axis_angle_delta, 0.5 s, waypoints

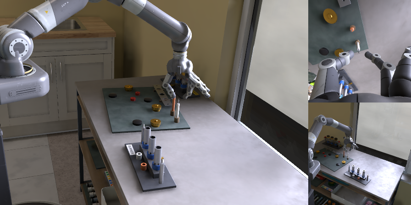R 701 -224 150, 6 -6 -100, 72 -69 8, 31, tips 0 -29 176, 30 125 157, 0 26 178, -30 124 157. Base. Camera -284 -1272 759, 57 71 -42, 80 -60 6

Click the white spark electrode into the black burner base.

position: 0.0 0.0 -4.2; rotation: -0.48 -0.65 0.59 0.1; gripper: 1.7; thumb: 0.0 0.7 0.0; index: 0.0 0.0 0.0; middle: 0.0 -0.9 0.0; ring: 0.0 0.0 0.0
base: 0.0 0.0 0.0
